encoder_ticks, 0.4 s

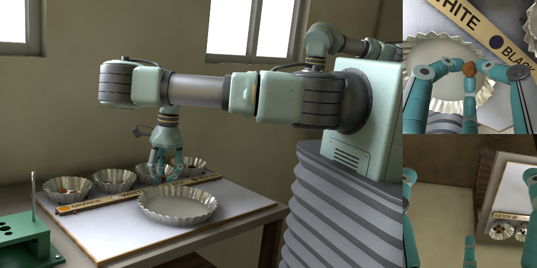R joints 103 23 -84 104 -117 120 132, 448 -64 259, 0 0 -100, 0 100 0, 142, tips 0 -82 147, 71 41 147, -71 41 147. L joints 87 65 -97 106 -124 100 10, 446 378 77, -3 2 -100, 100 -1 -3, 18, tips 0 17 146, 15 -9 146, -14 -8 146. Torso joints 348. Base. Camera -560 646 468, 91 -33 -24, -32 -94 9
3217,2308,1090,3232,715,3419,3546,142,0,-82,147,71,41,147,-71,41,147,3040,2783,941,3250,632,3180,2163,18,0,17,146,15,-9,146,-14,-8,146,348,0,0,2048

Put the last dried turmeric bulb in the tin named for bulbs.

3217,2308,1091,3232,715,3419,3546,142,0,-82,147,71,41,147,-71,41,147,3045,2563,944,2995,678,3224,2102,3,0,12,143,8,-5,143,-8,-5,143,347,0,0,2048
